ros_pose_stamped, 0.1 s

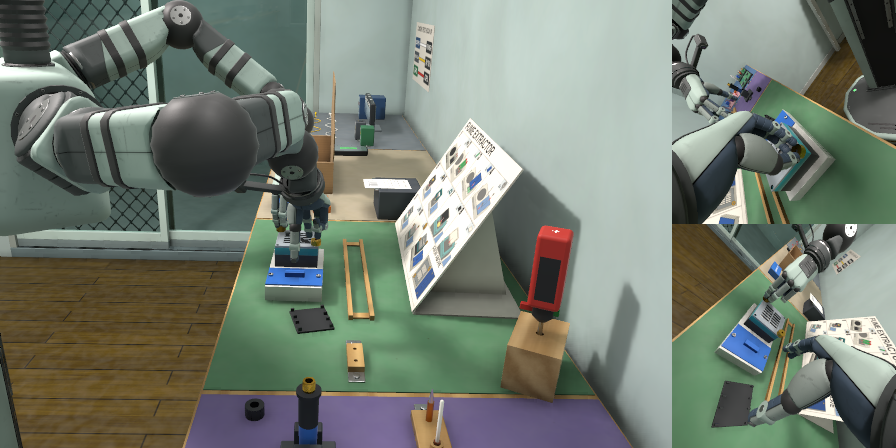R 394 -225 130, 1 0 -100, 72 69 1, 81, tips 13 -10 103, 20 90 104, 5 90 105, -8 34 55. L 452 -28 95, 0 0 -100, 59 81 0, 6, tips 12 -31 104, 21 -51 106, 6 -49 106, -8 -34 55. Base. Camera -9 -966 495, 49 79 -36, 85 -52 3
right_pose: {position: {x: 0.3943, y: -0.2251, z: 0.1302}, orientation: {x: 0.392, y: 0.920, z: 0.004, w: 0.002}}
right_gripper: {position: 0.0806}
right_thumb: {thumb_x: 0.0125, thumb_y: -0.0103, thumb_z: 0.1030}
right_index: {index_x: 0.0201, index_y: 0.0896, index_z: 0.1041}
right_middle: {middle_x: 0.0054, middle_y: 0.0895, middle_z: 0.1048}
right_ring: {ring_x: -0.0085, ring_y: 0.0339, ring_z: 0.0551}
left_pose: {position: {x: 0.4518, y: -0.0281, z: 0.0954}, orientation: {x: 0.312, y: 0.950, z: -0.002, w: 0.002}}
left_gripper: {position: 0.0060}
left_thumb: {thumb_x: 0.0123, thumb_y: -0.0313, thumb_z: 0.1044}
left_index: {index_x: 0.0206, index_y: -0.0511, index_z: 0.1062}
left_middle: {middle_x: 0.0057, middle_y: -0.0488, middle_z: 0.1059}
left_ring: {ring_x: -0.0083, ring_y: -0.0339, ring_z: 0.0553}
base: {forward: 0.0000, left: 0.0000, turn_left: 0.000}

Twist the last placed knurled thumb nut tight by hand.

right_pose: {position: {x: 0.3947, y: -0.2252, z: 0.1297}, orientation: {x: 0.392, y: 0.920, z: 0.003, w: 0.002}}
right_thumb: {thumb_x: 0.0126, thumb_y: -0.0103, thumb_z: 0.1029}
right_index: {index_x: 0.0202, index_y: 0.0896, index_z: 0.1042}
right_middle: {middle_x: 0.0053, middle_y: 0.0897, middle_z: 0.1048}
right_ring: {ring_x: -0.0084, ring_y: 0.0339, ring_z: 0.0552}
left_pose: {position: {x: 0.4522, y: -0.0274, z: 0.0939}, orientation: {x: 0.314, y: 0.949, z: -0.002, w: 0.003}}
left_gripper: {position: 0.0053}
left_thumb: {thumb_x: 0.0124, thumb_y: -0.0317, thumb_z: 0.1044}
left_index: {index_x: 0.0202, index_y: -0.0474, index_z: 0.1059}
left_middle: {middle_x: 0.0052, middle_y: -0.0514, middle_z: 0.1073}
left_ring: {ring_x: -0.0083, ring_y: -0.0339, ring_z: 0.0554}
